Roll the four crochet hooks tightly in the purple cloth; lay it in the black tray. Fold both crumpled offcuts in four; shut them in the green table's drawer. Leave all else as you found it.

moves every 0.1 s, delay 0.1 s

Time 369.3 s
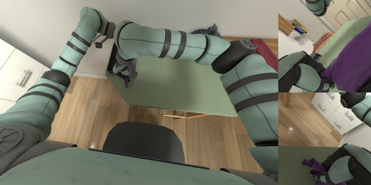C571 R483592305529596495405529514000t513530605i517542605m503542607e565552297 L489592346534594497406534508000t513470605i519458605m504459606e414578293

R494500517 L494500516
R496500518 L496499518
R496500518 L496499518t501489497
R496499519 L496499518t501488496i498508497
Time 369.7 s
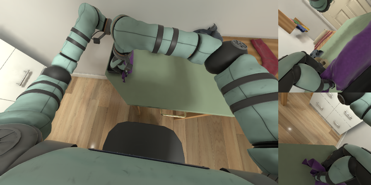C571 R479593312529596495405529514000t513530605i517542605m503542607e560553297 L485592353534594497406534508000t513470605i519458605m504459606e416576296

R496499518 L496500518t501487496m500504498
R497500518 L497499518t501485495i498509496
R498499518 L498498517t502484495i499510496
R498498517 L498498517t502483494m500505497
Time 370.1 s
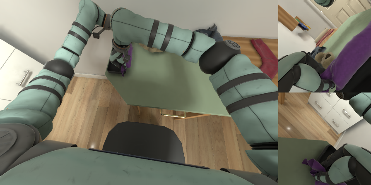C571 R478593321529596495405529514000t513530605i517542605m503542607e556552297 L483593362534594497406534508000t512470605i518458605m504459606e421572300

R498499517 L497499517
R498499517 L498499517
R497499516 L498499516
R496499510 L496498510
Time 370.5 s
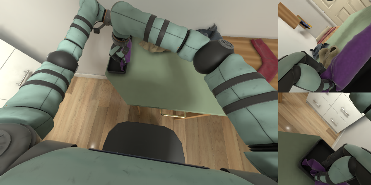C571 R476593329529596495405529514000t512530605i517542605m503542607e551552297 L482594370534594497406534508000t513470605i521459605m503460605e428566305

R494499504 L494498503m501504498
R493499501 L492499500t501485495i496508496
R493500501 L492499500t500488497i496506498m501502499
R493500501 L493499500t500490497m500502499
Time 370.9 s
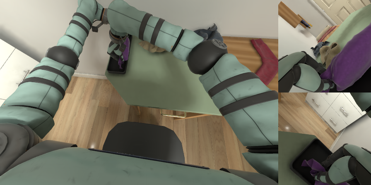C571 R473594332529596495405529514000t512530605i517542605m503542607e546551296 L479594373534594497406534508000t513470605i519459605m504460605e431562307

R495500501 L494499500
R497499500
hold
hold
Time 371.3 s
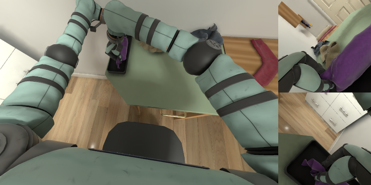C571 R471594332529596495405529514000t512530605i517542605m503542607e543551296 L477594373534594497406534508000t512471606i517459605m503460605e431561307

L500498497
hold
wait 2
R502498498 L501497496
hold
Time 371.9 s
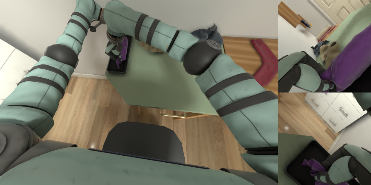C571 R471594332528596495405529514000t512530605i517542605m503542607e543551296 L476595373534594497406534508000t512471606i517459605m503460605e431561307

hold
L501498497
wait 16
R498501499 L498501498
R496504499 L495504498
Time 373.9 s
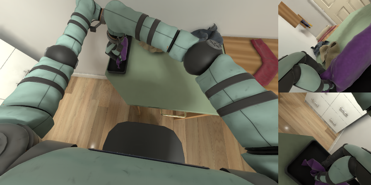C571 R471594332528596495405529514000t513530605i517542605m503542607e543551296 L477594373534594497406534508000t512471606i517459605m503460605e430562307

R495505499 L494504498
R495504499 L495504498
R496504500501500502500 L496504498500500502500
R496504499501500504500 L496504498501500505500
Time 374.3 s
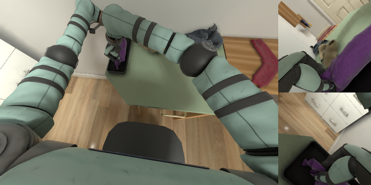C571 R468597332528596495405529514000t512530605i517542605m503542607e540552295 L474597373534594497406534508000t512471606i517459605m503460605e431562307

R496504499501500505500 L496503498501500506500
R497504499501500505500 L496503497501500506500
R497503499501500505500 L497502497501500507500
R498502499501500506500 L498502498501500508500
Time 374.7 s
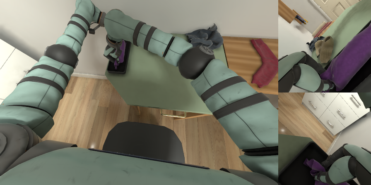C571 R466600333522597496404523514000t513530605i517542605m503542607e541554294 L472600374527596498404527508000t512471606i517459605m503460605e430561307

R498501499501500507500 L498501498501500508500
R498501499501500507500 L498500498501500508500
R498501499502500507500 L498500497501500507500
R499501499501500506500 L498499497500500506500
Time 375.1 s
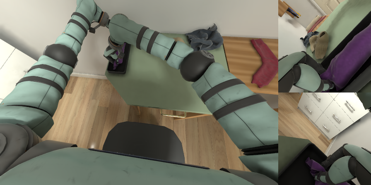C571 R464601333513599497402513515000t512530605i517542605m503542607e543558294 L470602374515599499401515508000t512471606i517459605m503460605e430561307

R499500498501500506500 L498499498500500506500
R499500499501500505500 L498499498501500506500
R500500499500500503500
hold
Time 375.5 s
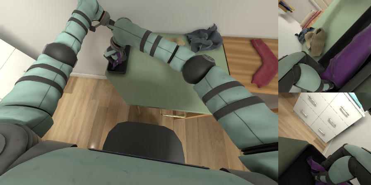C571 R463602333504600499401504515000t512530605i517542605m503542607e546561294 L469602374506600499401506508000t512471605i517459605m503460605e430560307

hold
hold
R501499498 L501498498500500501500i500505498
R501499498500500501500t501511496i500495498m501499498 Lt501494498i501500500m500497500
Rt501500499i501506500m500510500 L501498497500500502500t501502499i501490501m500489500
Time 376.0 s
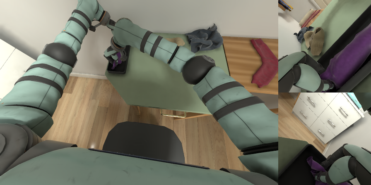C571 R463602333503600499401504515000t512530605i517543606m503542607e546562293 L469602374505600499400505508000t512471605i517459605m503460605e430560308

R502499499501500501500t500492499i501513500m500513499 L502498497t501507499i500488500m500485501
Rt500490500i500516501 L502498498500500501500t501509500i499484500m500489500
R502498498500500501500i500512500m500511499 L502498498501500501500t500507500m500491500
Ri500505499m501510499 L501497497501500501500i500494500
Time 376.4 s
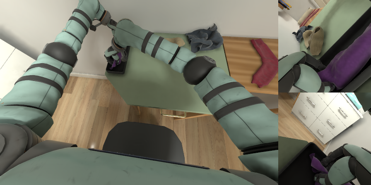C571 R463602333502600500401502515015t513525604i518553606m503552605e547563293 L469602374503600499400503508015t513476605i518449605m503447606e431559308

R502498498500500501500i500500499m501509500 L500497497500500501500
L501498498500500501500
R502498499 L502498498500500501500
R502498499500500501500 L501498497500500501500
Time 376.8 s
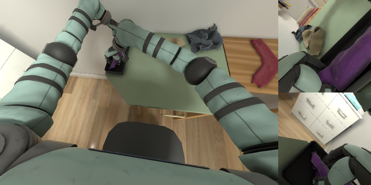C571 R464602333501600499401501515026t513521605i518558605m504560604e549563293 L469602374501600500400501508024t513479605i518443605m503442605e431559308

Rm500501500 L501497497
R502494498m500498500 L501494498
R502490498m499497500 L500490498
R501489498t500503499m499501500 L500488497
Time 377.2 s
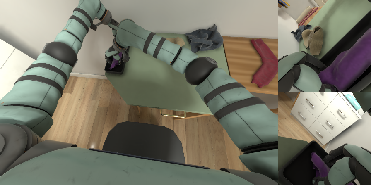C571 R464601333500600499401500515027t513521605i518558605m504562605e549563293 L470602374500600500400500508024t513479605i518443605m503442605e431559308

R500489498t500507498i500497499m500501500 L501488497
R500488498t501510498i500495499m500499500 L501488498
R501488498t501509498i500495499 L501488498
R504485496501500502500t501507498i500496499 L500485497
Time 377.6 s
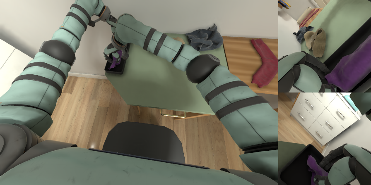C571 R464597333500600499401500515019t513526603i518555604m503561605e550561294 L469597374500600500400500508024t513479605i518443605m503442605e430558308

R507481493501500503500t499492501i500504501m500497500 L500481496
R509480492501500503500t499490502 L500479495
R509480492500500503500 L501479495
R508479493500500503500 L500479496
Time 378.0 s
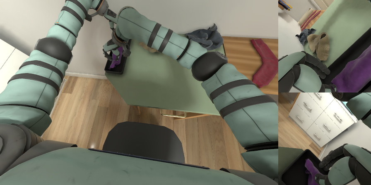C571 R466590331497600501401496515019t513525603i518556605m503558605e554560295 L469590373500600500400500508024t513479605i518443605m503442605e428555308

R507480493500500503500 L500480496
R505488495 L500487497
hold
L501499498
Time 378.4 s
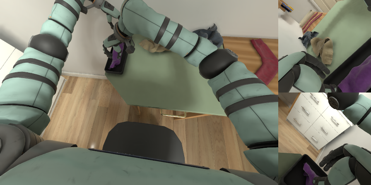C571 R469583329493600501401493515023t513522604i518557605m503557605e559558296 L469583372500600500400500508024t513479605i518443605m503442605e426553309

hold
R503498499t500497500i500503500m500503500 L501498498500499500500t500502500i500497500m500498500
R514495502501505501500t500491500i500508500m500508500 L502497496501494500500t500508500i500492500m500492500
R526493506501510501500t500492500 L503497494501489499500t500513500i500487500m500487500
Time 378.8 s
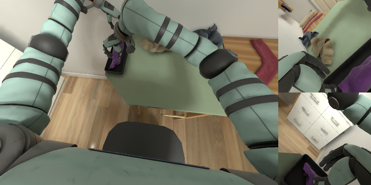C571 R469583329493600500401493515024t513521604i518558605m503558605e559558296 L469583372501600500400501508025t513479605i518442605m503442605e427553308

R531493507501512502500 L504497494501486498500t500513500i500487500m500487500
R532493507501512502500i500502500 L504497494501486498500
R532493507500512502500 L504497494501486498500
R532493507500512501500 L504497495501486498500t500502500e487505494
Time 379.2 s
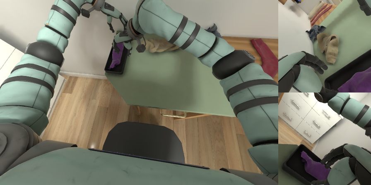C571 R481581332490599504406490531039t512514604i518565605m503565605e572559295 L470583371502600501401502489052t513492605i518428605m503428605e419558305

R532493507501512501500 L503497495501486498500
R531493507501513502500 L503497494501486498500
R531493507501513502500 L504498494500487498500
R531493508500512501500 L503498495500487498500
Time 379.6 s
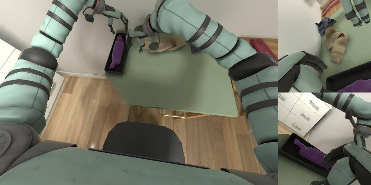C571 R495578336489599506414487549039t512513604i518565605m503565605e584558292 L472582369504600504406505468055t512494605i518427605m503427605e412560301

R528496512501513501500 L503497495501486498500
R525497516502514501500 L503497494501486498500
R523498518501515501500 L504497494501486498500
R523499519501515501500 L504497495501486498500
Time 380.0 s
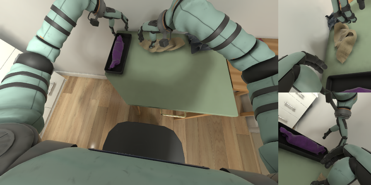C571 R507577342488599510425484565039t512513604i518565605m503565605e592558289 L473582367506600506415508449055t512494605i518427605m503427605e408561299

R523499518502515501500 L503497495501487499500
R523498518502515501500 L503497495501487499500
R523498518502515501500 L504498495501486498500
R523499518502515501500 L503498495501486498500
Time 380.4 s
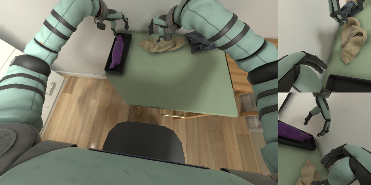C571 R517577351489598514442482580039t512513604i518565605m503565605e595557287 L475581366507599509427511432055t512494605i518427605m503427605e405562297

R523499518502515500500 L503497494500486498500
R522498517502514500500 L503497495500487498500
R513498510501509501500 L502498497501492499500
L501498498
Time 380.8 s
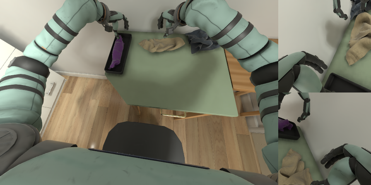C571 R527577360492598519462479590039t512513604i518565605m503565605e597557287 L476581364508599511444514419055t512494605i518427605m503427605e404562296

hold
hold
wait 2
L500499499
L500499500
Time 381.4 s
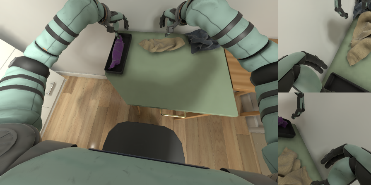C571 R528577361492598519464479591039t512513604i518565605m503565605e597557287 L476581364508599512445514417055t512494605i518427605m503427605e404562296

hold
hold
hold
L513503502498496501500t500495500i500505500m500505500
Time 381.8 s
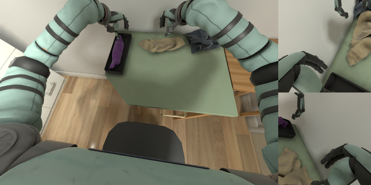C571 R528577361492598519464479591039t512513604i518565605m503565605e597557287 L476581364508599512445514417055t512494605i518427605m503427605e404562296

L526508506497491502500t500491500
L531510507497489502500t500496500i500505500m500505500
L531510507497489502500t500496500i500505500m500505500
L530509507497489502500t500501500i500502500m500502500
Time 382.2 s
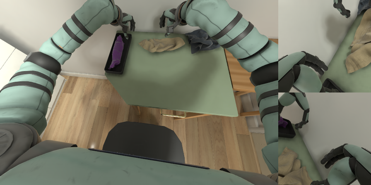C571 R528577361492598519464479591039t512513604i518565605m503565605e597557286 L486585367504600508456509411044t513489605i518432605m503432605e413563301

L529509506497490502500t500496500i500502500
L521511503498493501500t500499500i500502500m500502500
L512512501499496501500
L508513501498497500500t500494499i500505499m500504499
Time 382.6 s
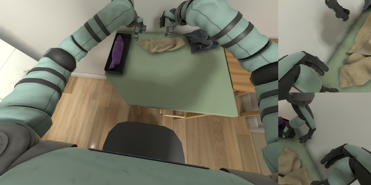C571 R528577361492598519464479591039t512513604i518565605m503565605e596557286 L497590370501600504468504405039t513487605i518435605m503434605e427563306

L507513500498497500500t500498500i500501500m500501500
L508513500498497501500t500493499i500504500m500502500
L508513500498497501500t500501500i500499500m501500500
L504510500i500499500
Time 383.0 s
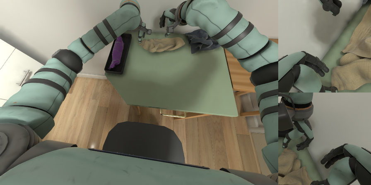C571 R528577361492598519464479591039t512513604i518565605m503565605e597557286 L501597370500600500472500404032t513482604i518438605m503437605e432566306

L501507499m500499500
L499506499
L499507499
L500507498
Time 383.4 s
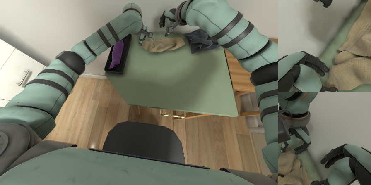C571 R528577361492598519464479591039t512513604i518565605m503565605e597557287 L501601371500600500473500404035t512484604i518437605m503436605e434567305

L500506498
hold
hold
hold
hold
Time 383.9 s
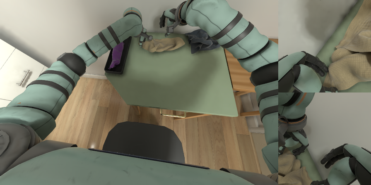C571 R528577361492598519464479591039t512513604i518565605m503565605e597557287 L501604370500600500473500404035t512484604i518437605m503436605e434569305

L500499499t500497500i500502500m500503500
L500500499t500495500i500505500m500505500
hold
L500500499t500496500i500504500m500505500
Lt500496500i500504500m500505500
Li500504500m500505500
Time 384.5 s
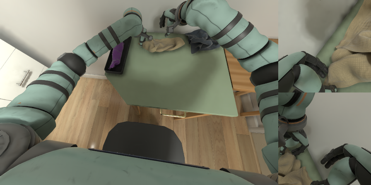C571 R528577361492598519464479591039t512513604i518565605m503565605e597557287 L501604371500600500473500404026t513480604i518441605m503441605e434569305

Lt500496500i500504500m500505500
Lt500496500i500505500m500505500
Lt500496500m500505500
Lt500496500i500505500m500505500
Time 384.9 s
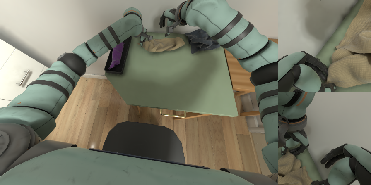C571 R528577361492598519464479591039t512513604i518565605m503565605e597557287 L501604371500600500473500404017t513476604i518444605m503447605e434569305

Lt500496500i500505500m500505500
Lt500496500i500505500m500505500
Lt500496500i500505500m500505500
Lt500496500i500505500m500505500
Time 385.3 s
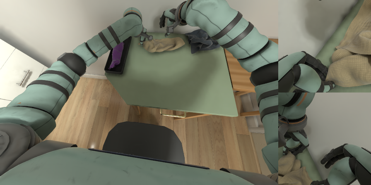C571 R528577361492598519464479591039t512513604i518565605m503565605e597557287 L501604371500600500473500404007t513471604i518450605m503453605e434569305

Lt500496500i500505500m500505500
Lt500495500i500506500m500506500
Li500506499
Lt500494500i500507498
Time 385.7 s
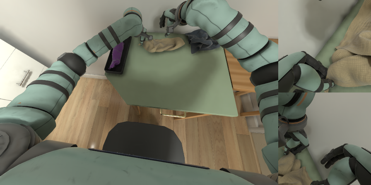C571 R528577361492598519464479591039t512513604i518565605m503565605e597557287 L501603371500600500473500404000t513469605i518454606m503458606e434569305

Lt500493498i500505499m500504498
Lt501487496i499507498m501506497
Lt501482494i498511496m501507496
Lt501481493m501507496
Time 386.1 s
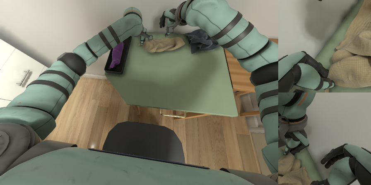C571 R528577361492598519464479591039t512513604i518565605m503565605e596558287 L502603371500600500473500404000t513470606i518457606m503459606e434569305

hold
Li499510496
L499500499
L498497498
L497494497
L497491497
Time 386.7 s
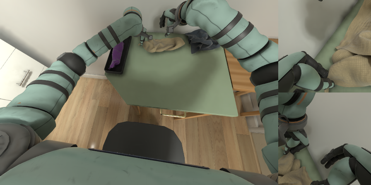C571 R528577361492598519464479591039t512513604i518565605m503565605e596557287 L501603370500600500473500404000t512469606i517458606m503459606e434568305

L497489496
L494490493
L491491491
L490492490
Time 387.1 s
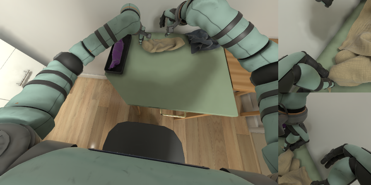C571 R528577361492598519464479591039t512513604i518565605m503565605e597557287 L499599368500600500473500404000t513469606i517457606m503460606e432568305

L490492490
L489492490
L490492491
L494494494
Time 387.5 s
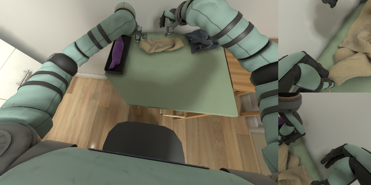C571 R528577361492598519464479591039t512513604i518565605m503565605e597557286 L495596364500600500473500404000t513469606i517457606m503460606e426568304

hold
hold
hold
R496504506496499498500t500501500i500499500m500499500
R492510514492498496500t501505500i500497500
